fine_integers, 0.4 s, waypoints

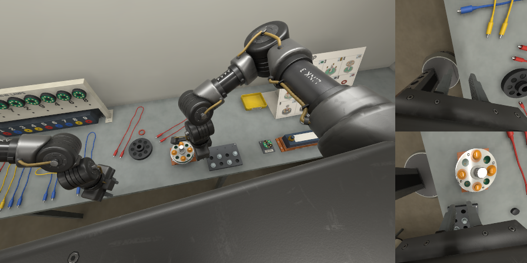R 371 -91 896, 1 0 -100, 100 3 1, 26. L 329 270 872, 0 0 -100, 89 -45 0, 38. Base. Head -15 60. Camera 115 -17 1543, 48 -13 -87, -26 -97 0
37141,-9089,89634,21812,22567,99,2592,32860,26983,87245,-26741,-16484,51,3829,0,0,0,-2626,10461

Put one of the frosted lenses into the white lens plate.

33570,-15577,86159,20986,23348,-50,2592,32837,26989,87245,-26737,-16484,43,3829,20,0,2,-2622,10461
